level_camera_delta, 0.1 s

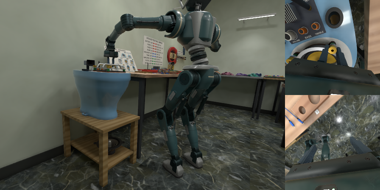R 485 -177 1612, 0 100 -1, 86 0 51, 110. L -270 -8 1238, 0 100 0, 93 0 38, 25. Base. Camera 846, 1 18 98, 100 -5 0

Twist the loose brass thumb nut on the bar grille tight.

R500500500500500500500 L501500499500556500475 B500500500
